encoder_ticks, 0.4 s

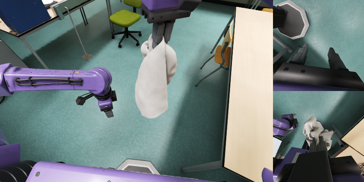R joints 130 19 92 82 0 -139 99, 414 -25 493, 0 0 -100, 42 -91 0, 9. L joints 111 54 65 131 -58 -91 30, 374 162 167, 0 0 -100, 94 33 0, 61. Torso joints 718. Base. Head 6 54. Camera 121 7 684, 58 6 -81, 10 -100 0
3528,2260,3096,2979,2050,468,3171,9,3313,2667,2788,3536,1383,1011,2386,61,718,0,0,2048,2113,2668

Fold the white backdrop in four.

3527,2257,3098,2977,2049,468,3167,5,3313,2670,2788,3537,1382,1011,2384,61,718,95,11,2205,2113,2668
